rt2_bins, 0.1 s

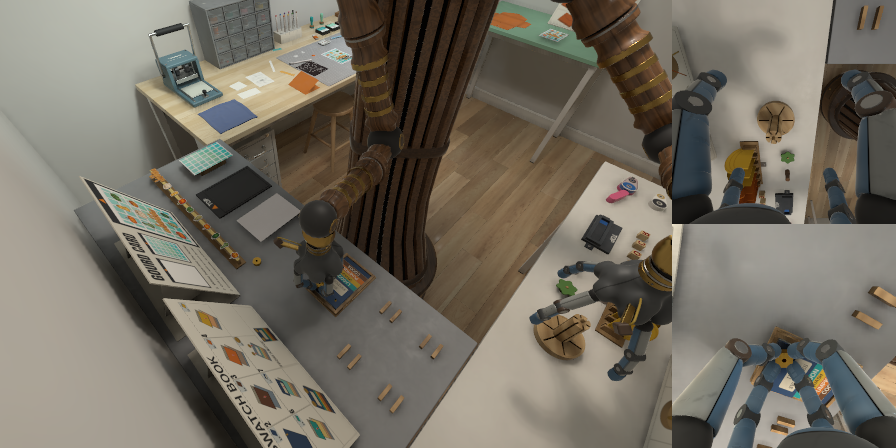R 486 -291 42, 0 0 -100, -44 90 0, 19, tips 0 -19 179, 20 0 179, -1 20 179, -19 -1 179. L 661 284 213, 0 0 -100, 0 -100 0, 195, tips 0 110 179, 110 0 179, 0 -110 179, -110 0 179. Base. Camera 927 -275 859, -62 3 -78, 1 100 3

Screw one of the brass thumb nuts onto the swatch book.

0 128 128 128 128 128 128 249 128 128 128 128 128 128 128 128 128 128 128 128 128 128 128 128 128 128 0 128 128 128 128 128 128 128 128 128 128 128 128 128 128 128
